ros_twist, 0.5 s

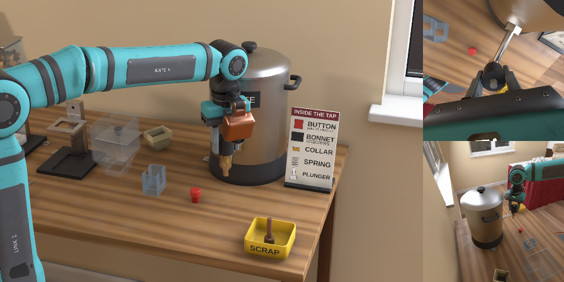R 434 -416 961, 0 0 -100, 42 -91 0, 42. Base. Camera -1035 -530 1731, 89 9 -46, 9 -100 -2

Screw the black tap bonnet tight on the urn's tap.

twist: {linear: {x: 0.001, y: 0.001, z: 0.003}, angular: {x: 0.00, y: 0.00, z: 1.22}}
gripper: {position: 0.057}
cmd_vel: {linear: {x: 0.000, y: 0.000}, angular: {z: 0.000}}
